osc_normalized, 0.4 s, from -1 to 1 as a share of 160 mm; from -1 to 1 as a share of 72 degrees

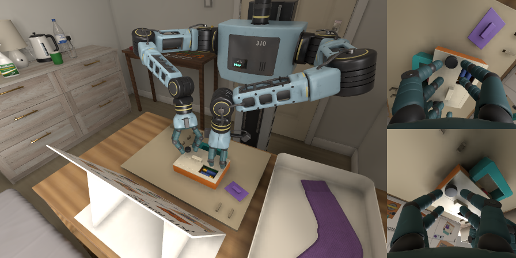R 473 -83 79, 23 21 -95, -68 73 0, 31, tips 19 -23 131, 19 24 131, -19 24 131, -19 -23 131. L 468 38 75, 0 -3 -100, 95 30 0, 31, tips 19 24 131, 19 -24 131, -19 -23 131, -19 23 131. Base. Camera 914 242 563, -67 -45 -59, -53 85 -4

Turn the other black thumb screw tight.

[-0.073, 0.016, 0.000, -0.013, 0.002, 0.654, 0.46, 0.000, 0.000, 0.000, 0.000, 0.000, 0.000, 0.000, 0.000, 0.000, 0.000, 0.000, 0.000, 0.056, 0.082, -0.001, 0.002, 0.001, 0.706, 0.44, 0.000, 0.000, 0.000, 0.000, 0.000, 0.000, 0.000, 0.000, 0.000, 0.000, 0.000, 0.000, 0.000, 0.000, 0.000]
